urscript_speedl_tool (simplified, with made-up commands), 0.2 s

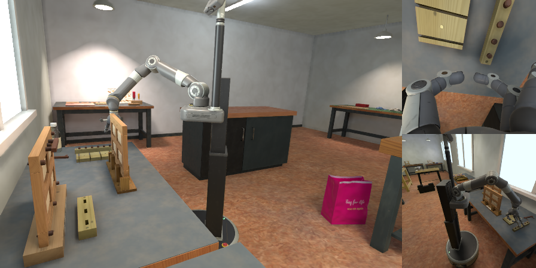R -634 446 1724, -2 100 4, -60 -5 80, 17, tips 0 -21 158, 30 125 157, 0 19 160, -30 125 157. Base. Camera 567, 1 22 97, 100 -5 0

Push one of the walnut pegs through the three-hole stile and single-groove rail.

speedl(in_tool([0.047, 0.182, 0.118, 0.00, -0.01, 0.42]), a=5)
rq_move(226)
set_thumb([0.000, 0.000, 0.000])
set_index([0.000, 0.000, 0.000])
set_middle([0.000, 0.000, 0.000])
set_ring([0.000, 0.000, 0.000])
set_base([0.000, 0.000, 0.00])
